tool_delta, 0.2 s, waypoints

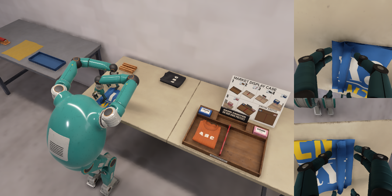R -422 1330 1318, -15 99 9, -86 -17 48, 55, tips 0 -37 145, 12 35 147, -12 36 147. L -329 1330 1472, -16 98 8, 86 18 -48, 55, tips 0 36 146, 12 -35 147, -12 -36 147. Base. Camera 2176, -1 71 71, 100 1 0

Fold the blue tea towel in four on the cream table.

R499490499489500500481t500507500i500493500m500493500 L503510498511500501481t500493500i500508500m500507500 B500500500
